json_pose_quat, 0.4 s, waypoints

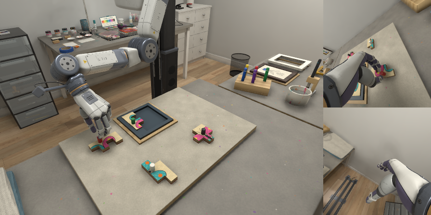R 558 28 578, 0 0 -100, 100 0 0, 96, tips 15 -12 123, 21 106 124, 4 106 125, -13 107 122, -28 104 102. L 544 410 79, 0 0 -100, 26 -96 0, 25, tips 15 -27 124, 24 -66 125, 7 -67 125, -10 -40 66, -22 -39 59. Camera 702 919 509, -54 -62 -57, -75 66 -2
{"right": {"position": [0.558, 0.028, 0.578], "rotation": [0.000, -0.707, -0.707, 0.000], "gripper": 0.096, "thumb": [0.015, -0.012, 0.123], "index": [0.021, 0.106, 0.124], "middle": [0.004, 0.106, 0.125], "ring": [-0.013, 0.107, 0.122], "little": [-0.028, 0.104, 0.102]}, "left": {"position": [0.544, 0.410, 0.079], "rotation": [0.000, -0.991, -0.132, 0.001], "gripper": 0.025, "thumb": [0.015, -0.027, 0.124], "index": [0.024, -0.066, 0.125], "middle": [0.007, -0.067, 0.125], "ring": [-0.010, -0.040, 0.066], "little": [-0.022, -0.039, 0.059]}}

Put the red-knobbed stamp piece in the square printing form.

{"right": {"position": [0.558, 0.029, 0.578]}, "left": {"position": [0.544, 0.411, 0.064], "rotation": [0.001, -0.992, -0.129, -0.003], "gripper": 0.016, "thumb": [0.015, -0.032, 0.124], "index": [0.024, -0.062, 0.125], "middle": [0.007, -0.062, 0.125], "ring": [-0.010, -0.040, 0.065], "little": [-0.021, -0.039, 0.059]}}
